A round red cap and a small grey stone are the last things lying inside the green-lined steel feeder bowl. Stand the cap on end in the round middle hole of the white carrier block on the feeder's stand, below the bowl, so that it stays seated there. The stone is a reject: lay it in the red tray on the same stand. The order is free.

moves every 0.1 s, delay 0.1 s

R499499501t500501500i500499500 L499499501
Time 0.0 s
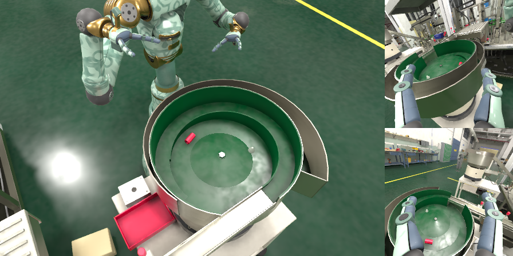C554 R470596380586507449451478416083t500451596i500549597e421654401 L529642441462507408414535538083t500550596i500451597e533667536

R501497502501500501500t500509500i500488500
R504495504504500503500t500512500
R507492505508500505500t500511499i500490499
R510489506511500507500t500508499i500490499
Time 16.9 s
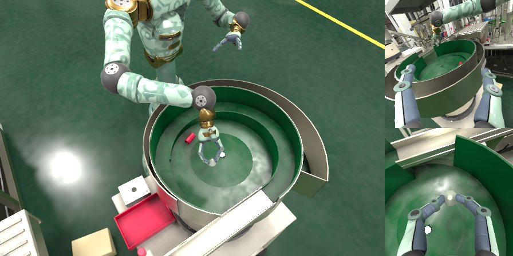C554 R510656336516577439404498473011t500491596i500512596e443623384 L529642441462507408414535538083t500550596i500451597e533667537

R454484475497501497500
R453486477498501496500
R451492478498501496500
R451498479498500496500
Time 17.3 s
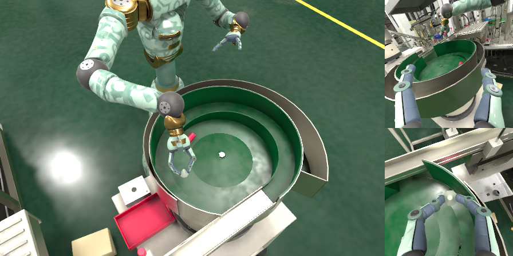C554 R491649324519574435403502474011t500491596i500512596e428620385 L529642441462507408414535538083t500550596i500451597e533667537

R453510481499499497500
R457522483
R463533487501498500500
R469541492502498500500
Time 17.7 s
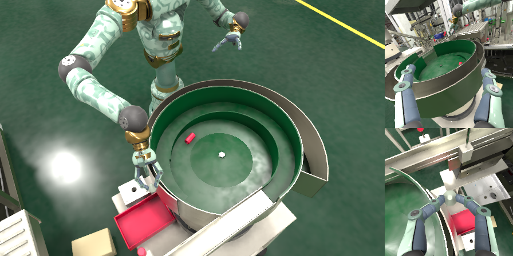C554 R471653316522572434404506474011t500491596i500512596e416620388 L529642441462507408414535538083t500550596i500451597e533667537

R474546498502498501500
R478548504502498502500
R482549509502498502500
R484549513502498502500
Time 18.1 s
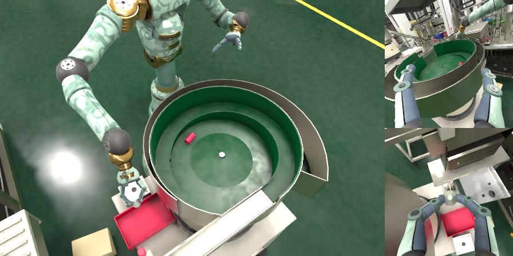C554 R459673314523574437405505471011t500491596i500512596e413624390 L529642441462507408414535538083t500550596i500451597e533667536

R487549517501497502500
R488549519501497502500
R489548521
R489548522501498501500
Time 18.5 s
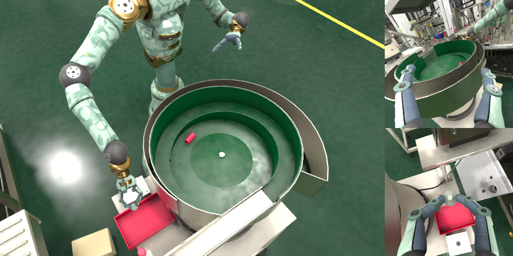C554 R453694320524576440406503467011t500491596i500512596e413631392 L529642441462507408414535538083t500550596i500451597e533667536

R491548523501498502500
R492547522500498502500
R493543520500498502500
R494539516
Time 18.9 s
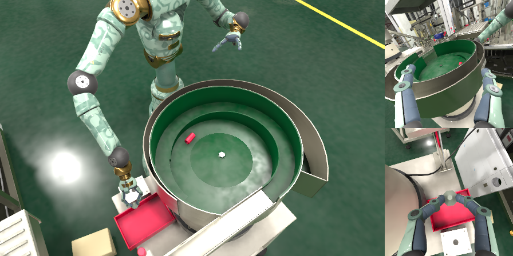C554 R449715328523578441407501464011t500491596i500512596e415640395 L529642441462507408414535538083t500550596i500451597e533667536

R497529511500499501500
R498519507
R499509503
hold
